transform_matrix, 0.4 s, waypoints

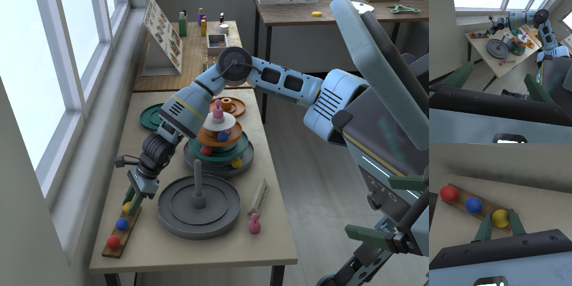R 676 -441 813, 53 0 -85, -1 -100 0, 34. L 414 151 1211, 13 -85 -52, -94 -27 20, 110. Base. Camera 828 431 1649, -36 -73 -58, -89 46 -1
right matrix: 0.849 -0.010 0.529 0.676 -0.009 -1.000 -0.004 -0.441 0.529 -0.001 -0.849 0.813; gripper: 0.034
left matrix: 0.306 -0.943 0.134 0.414 -0.460 -0.269 -0.846 0.151 0.833 0.197 -0.516 1.211; gripper: 0.110
base: 0.000 0.000 0.000

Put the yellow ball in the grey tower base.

right matrix: 0.859 0.005 0.511 0.644 0.004 -1.000 0.002 -0.445 0.511 0.000 -0.859 0.870; gripper: 0.028
